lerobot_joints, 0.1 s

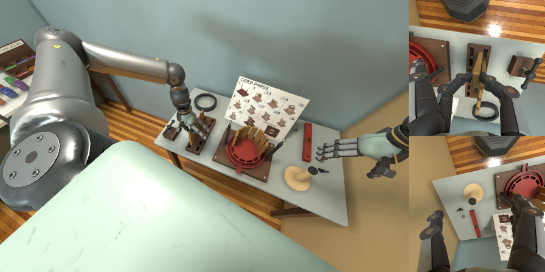R joints 131 44 -132 112 -69 22 61, 496 -273 371, -1 0 -100, 0 100 0, 126, tips 0 -75 145, 23 74 147, 0 74 147, -23 74 147. L joints 101 65 -121 120 -65 -4 62, 420 315 206, 1 -9 -100, -17 98 -9, 5, tips 0 11 144, 23 -94 136, 0 -11 146, -23 -94 137. Torso joints 846. Base. Camera 113 38 798, 45 28 -85, 52 -85 0
{"right_j1.pos": 130.8, "right_j2.pos": 43.9, "right_j3.pos": -132.0, "right_j4.pos": 112.1, "right_j5.pos": -68.9, "right_j6.pos": 22.3, "right_j7.pos": 61.5, "right_grip.pos": 100, "right_thumb_x.pos": 0.0, "right_thumb_y.pos": -75.3, "right_thumb_z.pos": 145.1, "right_index_x.pos": 23.0, "right_index_y.pos": 73.7, "right_index_z.pos": 146.7, "right_middle_x.pos": 0.0, "right_middle_y.pos": 73.7, "right_middle_z.pos": 146.7, "right_ring_x.pos": -23.0, "right_ring_y.pos": 73.7, "right_ring_z.pos": 146.7, "left_j1.pos": 101.3, "left_j2.pos": 65.4, "left_j3.pos": -121.1, "left_j4.pos": 120.1, "left_j5.pos": -64.8, "left_j6.pos": -3.7, "left_j7.pos": 61.9, "left_grip.pos": 4, "left_thumb_x.pos": 0.0, "left_thumb_y.pos": 11.3, "left_thumb_z.pos": 144.0, "left_index_x.pos": 23.0, "left_index_y.pos": -94.4, "left_index_z.pos": 136.2, "left_middle_x.pos": 0.0, "left_middle_y.pos": -11.5, "left_middle_z.pos": 146.3, "left_ring_x.pos": -23.0, "left_ring_y.pos": -93.6, "left_ring_z.pos": 136.8, "t1.pos": 845.6, "forward.pos": 0.0, "left.pos": 0.0, "turn_left.pos": 0.0}

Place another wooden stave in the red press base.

{"right_j1.pos": 130.7, "right_j2.pos": 43.8, "right_j3.pos": -132.0, "right_j4.pos": 111.9, "right_j5.pos": -68.8, "right_j6.pos": 22.3, "right_j7.pos": 61.3, "right_grip.pos": 100, "right_thumb_x.pos": 0.0, "right_thumb_y.pos": -75.3, "right_thumb_z.pos": 145.1, "right_index_x.pos": 23.0, "right_index_y.pos": 73.6, "right_index_z.pos": 146.8, "right_middle_x.pos": 0.0, "right_middle_y.pos": 73.6, "right_middle_z.pos": 146.8, "right_ring_x.pos": -23.0, "right_ring_y.pos": 73.6, "right_ring_z.pos": 146.8, "left_j1.pos": 101.8, "left_j2.pos": 58.2, "left_j3.pos": -116.7, "left_j4.pos": 120.7, "left_j5.pos": -67.3, "left_j6.pos": -1.7, "left_j7.pos": 75.9, "left_grip.pos": 0, "left_thumb_x.pos": 0.0, "left_thumb_y.pos": -12.2, "left_thumb_z.pos": 131.3, "left_index_x.pos": 23.0, "left_index_y.pos": -88.7, "left_index_z.pos": 140.0, "left_middle_x.pos": 0.0, "left_middle_y.pos": 25.6, "left_middle_z.pos": 122.2, "left_ring_x.pos": -23.0, "left_ring_y.pos": -90.1, "left_ring_z.pos": 139.0, "t1.pos": 845.3, "forward.pos": 0.0, "left.pos": 0.0, "turn_left.pos": 0.0}
